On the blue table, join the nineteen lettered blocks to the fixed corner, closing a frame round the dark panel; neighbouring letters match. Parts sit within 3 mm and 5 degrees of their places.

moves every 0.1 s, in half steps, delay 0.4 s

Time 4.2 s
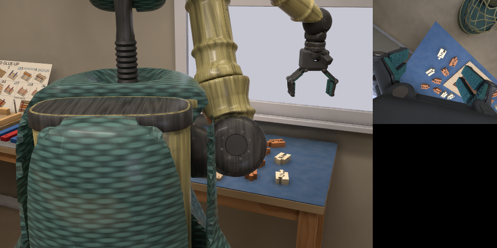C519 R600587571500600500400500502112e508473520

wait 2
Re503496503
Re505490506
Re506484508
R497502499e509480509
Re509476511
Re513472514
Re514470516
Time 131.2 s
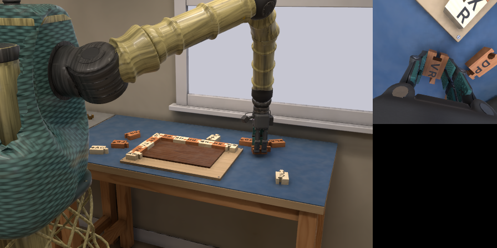C519 R574659643500600500499500600043e552510564

R434490484500436500500e503486481
R432494485498434501500e502492486
R432498485498434501500e503494488
R434500484500436500500e504496489
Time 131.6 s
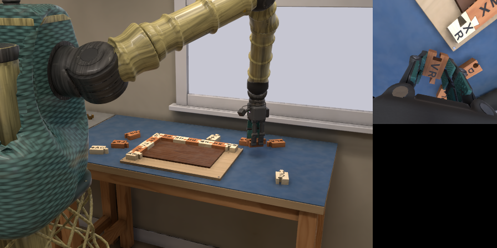C519 R566652641500600500472500596043e552505559

R438502484500440500500e503498492
R448504486500450500500e501502497
R460506489500462500500e502504499
R473508494498474501500e503506501
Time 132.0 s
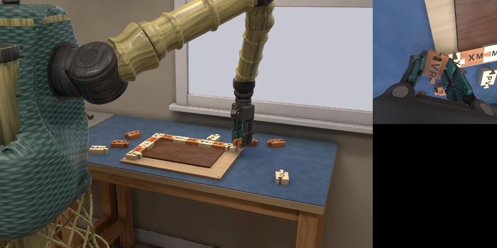C519 R552651637500600500430501571043e553503557

R485508496499486503500e502506504
R493506499501494502500e501504502
R497504499e501504502
Re499502503
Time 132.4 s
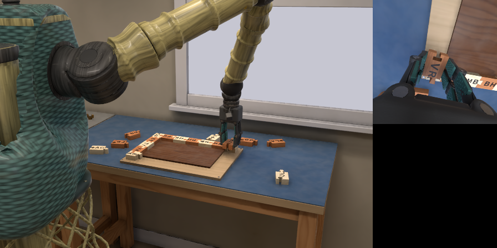C519 R542652634501600500410501543043e553503557

hold
hold
hold
hold
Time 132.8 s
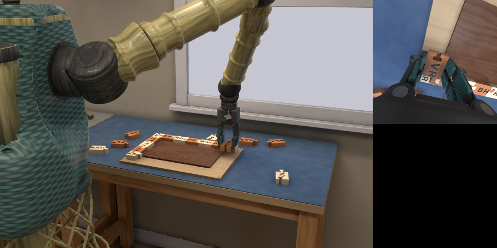C519 R541654634500600500408500539043e553504557

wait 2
R498500501
R500504500
R499506498
R497506499
R498504501
R500502500
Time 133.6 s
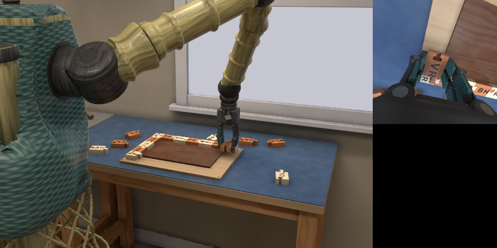C519 R541654634500600500408500539043e553504558

R502502499
R500504500
R498506501
R498508501e502506504
